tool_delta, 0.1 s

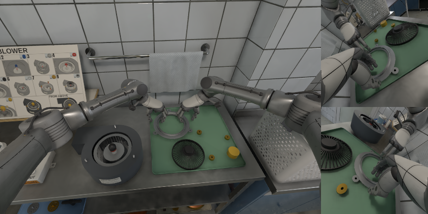R 146 611 550, 0 100 0, -100 0 -6, 42, tips 14 22 134, 25 80 136, 7 80 135, -11 43 71. L -22 608 541, 0 100 0, -100 0 -5, 41, tips 14 -22 135, 25 -79 135, 6 -79 135, -11 -43 71. Base. Camera 662, 0 69 72, 100 0 0

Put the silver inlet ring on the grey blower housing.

R500500503t499500500m500499500r500500500 L500500500500500500501t500500500i500500500m500500500r500500500 B500500500
